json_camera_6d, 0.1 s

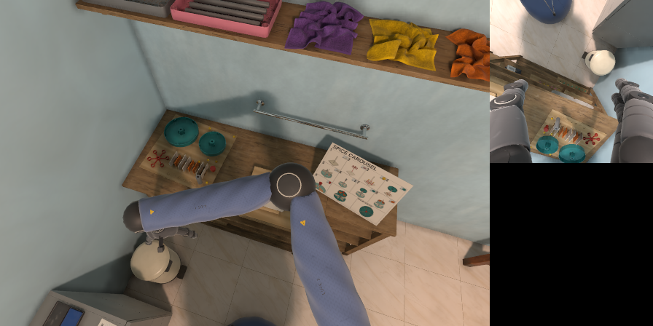R -299 301 1036, 0 48 88, -100 7 -4, 152, tips 0 -92 177, 15 90 178, -15 90 178. Base. Camera 1371, 0 -48 -88
{"arm": {"position": [-0.299, 0.301, 1.036], "rotation": [0.078, 0.875, -0.479, -0.997, 0.069, -0.037], "gripper": 0.152, "thumb": [0.000, -0.092, 0.177], "index": [0.015, 0.090, 0.178], "middle": [-0.015, 0.090, 0.178]}, "base": [0.000, 0.000, 0.000]}

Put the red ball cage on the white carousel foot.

{"arm": {"position": [-0.299, 0.301, 1.036], "rotation": [0.078, 0.874, -0.479, -0.997, 0.069, -0.037], "gripper": 0.152, "thumb": [0.000, -0.092, 0.177], "index": [0.015, 0.090, 0.178], "middle": [-0.015, 0.090, 0.178]}, "base": [0.044, 0.014, 0.015]}
